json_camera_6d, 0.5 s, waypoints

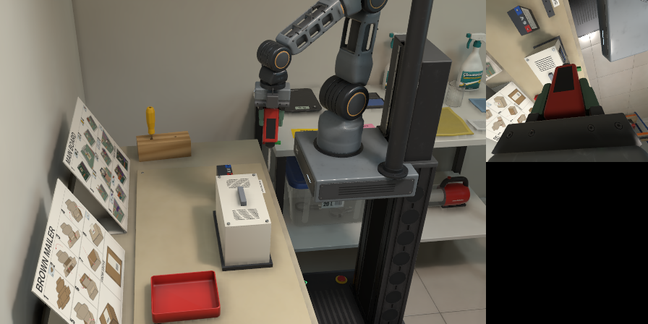R 78 -119 1657, -2 86 51, 100 3 -2, 42. Base. Camera 1920, 2 -85 -52
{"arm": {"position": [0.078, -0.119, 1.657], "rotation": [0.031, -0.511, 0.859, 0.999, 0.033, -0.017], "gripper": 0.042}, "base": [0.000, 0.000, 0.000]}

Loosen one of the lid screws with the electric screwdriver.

{"arm": {"position": [0.054, -0.120, 1.670], "rotation": [0.353, -0.473, 0.808, 0.935, 0.198, -0.293], "gripper": 0.032}, "base": [0.000, 0.000, 0.000]}
